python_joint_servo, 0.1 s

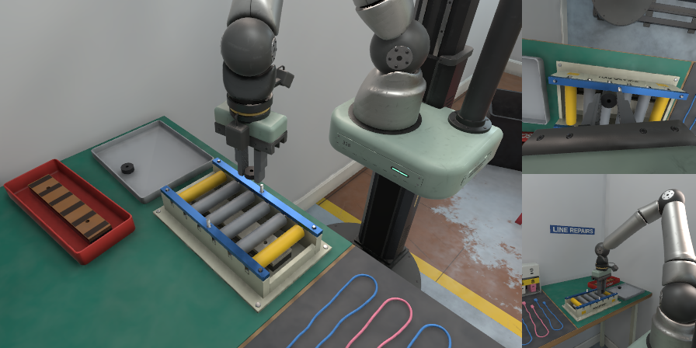R joints 57 30 67 124 -38 50 -160, 437 -15 98, 0 -1 -100, -23 97 -1, 24. Torso joints 461. Base. Camera 786 392 539, -52 -57 -64, -73 68 -1
arm.servo_j([0.999, 0.523, 1.165, 2.171, -0.666, 0.866, -2.789])
arm.gripper.move(0.024)
torso.move(0.461)
base.move(0.000, 0.000, 0.000)

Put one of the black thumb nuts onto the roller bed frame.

arm.servo_j([1.028, 0.617, 1.276, 2.198, -0.782, 0.912, -2.844])
arm.gripper.move(0.000)
